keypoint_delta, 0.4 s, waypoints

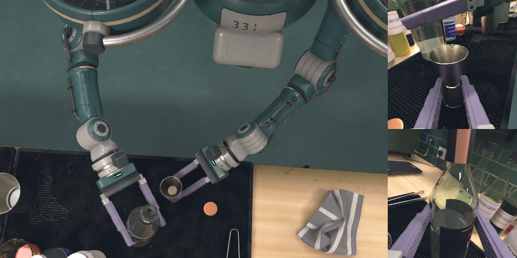R -109 872 30, 47 22 -86, -82 -25 -51, 66. L -61 971 124, -81 34 -48, -51 0 86, 29. Camera 1015, -1 96 28, 100 1 0

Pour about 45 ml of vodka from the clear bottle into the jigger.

R491502523457506467475480498 L500500499513500477485500524
